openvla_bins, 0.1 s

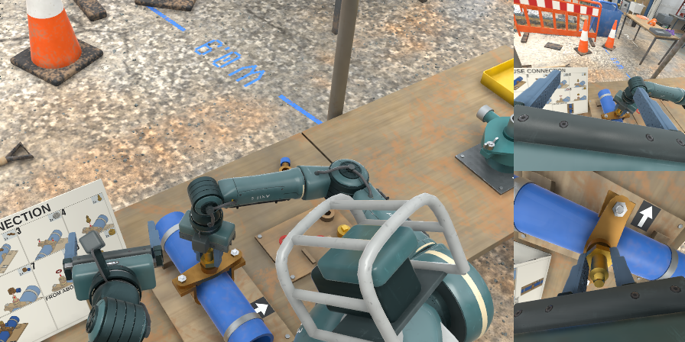R -106 193 1434, -2 69 72, 93 27 -23, 32. L -224 101 1006, -22 -46 86, 98 -13 17, 110. Base. Camera 1327, 2 -70 -71

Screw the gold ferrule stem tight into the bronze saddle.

128 128 128 128 128 128 61 128 128 128 128 128 128 255 128 128 128
